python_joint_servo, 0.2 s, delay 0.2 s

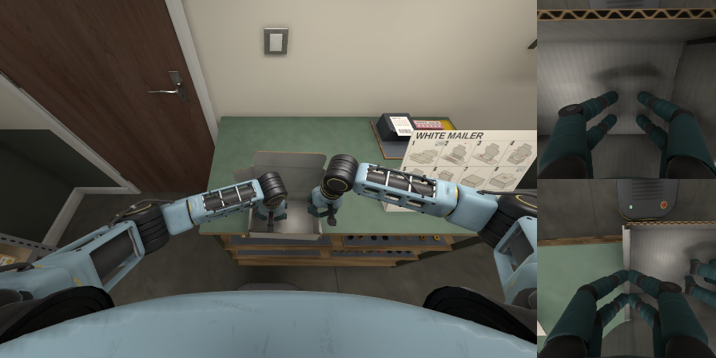R joints 50 50 -80 115 57 -81 -22, 379 -168 939, 2 0 -100, 4 100 0, 0, tips 19 -4 131, 19 8 131, -19 7 131, -19 -4 131. L joints 39 12 -77 85 36 -83 -24, 392 -10 868, 8 0 -100, 6 100 1, 24, tips 18 21 130, 19 -18 130, -19 -21 131, -19 21 131. Torso joints 855. Base. Head 0 58. Camera 121 -1 1541, 53 0 -85, 0 -100 0
right.servo_j([0.874, 0.870, -1.403, 2.001, 0.989, -1.410, -0.388])
right.gripper.move(0.000)
right.move_thumb(0.019, -0.004, 0.131)
right.move_index(0.019, 0.008, 0.131)
right.move_middle(-0.019, 0.007, 0.131)
right.move_ring(-0.019, -0.004, 0.131)
left.servo_j([0.685, 0.206, -1.348, 1.477, 0.634, -1.455, -0.417])
left.gripper.move(0.024)
left.move_thumb(0.018, 0.021, 0.130)
left.move_index(0.019, -0.018, 0.130)
left.move_middle(-0.019, -0.021, 0.131)
left.move_ring(-0.019, 0.021, 0.131)
torso.move(0.855)
base.move(0.000, 0.000, 0.000)
head.move(0.001, 1.013)

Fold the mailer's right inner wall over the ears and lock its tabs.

right.servo_j([0.865, 0.856, -1.409, 1.966, 0.986, -1.394, -0.403])
right.move_thumb(0.019, 0.002, 0.129)
right.move_index(0.019, -0.001, 0.127)
right.move_middle(-0.019, -0.002, 0.127)
right.move_ring(-0.019, 0.004, 0.127)
left.servo_j([0.674, 0.208, -1.355, 1.455, 0.621, -1.424, -0.418])
left.gripper.move(0.028)
left.move_thumb(0.018, 0.023, 0.131)
left.move_index(0.019, -0.022, 0.131)
left.move_middle(-0.019, -0.022, 0.131)
left.move_ring(-0.019, 0.021, 0.130)
torso.move(0.854)
head.move(0.002, 1.013)
